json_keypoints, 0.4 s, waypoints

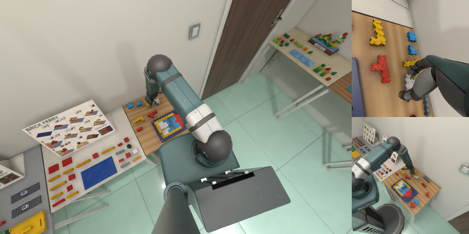R 570 184 79, -5 -35 -94, 67 69 -29, 55, tips 15 12 124, 21 82 125, 4 82 125. Base. Camera -2 157 994, 40 -11 -91, -27 -96 0
{"arm": {"points": [575.8, 226.2, 190.8, 544.8, 158.3, 89.6, 594.7, 209.9, 67.6], "thumb": [14.7, 11.7, 124.0], "index": [21.1, 81.6, 125.4], "middle": [4.0, 82.1, 125.2]}, "base": [0.0, 0.0, 0.000]}

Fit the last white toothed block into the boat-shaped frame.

{"arm": {"points": [617.9, 169.8, 176.8, 577.7, 165.9, 57.7, 650.9, 182.4, 56.1], "thumb": [14.5, 11.2, 124.0], "index": [20.8, 81.7, 125.5], "middle": [4.1, 82.7, 126.2]}, "base": [-0.1, 0.0, 0.000]}
